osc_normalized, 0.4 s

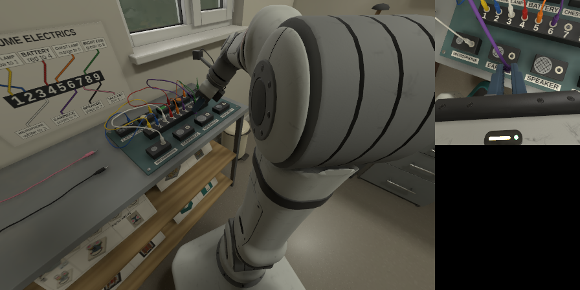R 475 -22 934, 32 48 -82, 73 -67 -11, 11. Base. Camera -3 116 1245, 63 -29 -71, -42 -91 0

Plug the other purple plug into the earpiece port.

[0.116, 0.112, -0.288, -0.022, -0.154, 0.149, 0.99, 0.000, 0.000, 0.000]
